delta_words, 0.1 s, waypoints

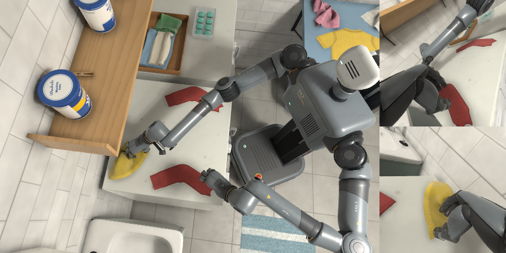R -242 1216 297, -6 100 -2, -96 -6 -29, 39, tips 17 19 123, 26 75 124, 6 75 125, -15 75 121. L 94 1100 155, -15 98 12, 72 19 -66, 29, tips 17 -24 124, 26 -70 124, 6 -70 124, -15 -70 121. Base. Camera 2095, 0 94 33, 100 0 0

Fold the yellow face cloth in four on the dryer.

R left 1 down 12 tipaway 0 open 1t500500500i500500500m500500500r500500500 L away 1 tipaway 0 open 1t500500500i500500500m500500500r500501500 B500500500
